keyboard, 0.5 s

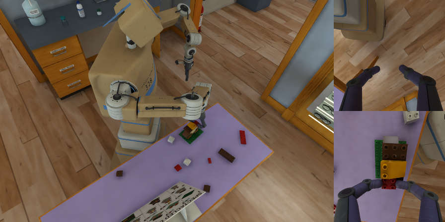R 197 1064 696, 0 100 0, -69 0 72, 26, tips 0 -22 129, 0 20 129. L 161 1055 1097, 0 100 0, 2 0 100, 43, tips 0 31 146, 0 -29 147. Base. Camera 1861, 2 80 60, 100 -2 0

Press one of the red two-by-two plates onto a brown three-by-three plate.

R> d1 r9 z6 thumb 0 -19 7 index 0 26 12 L> d1
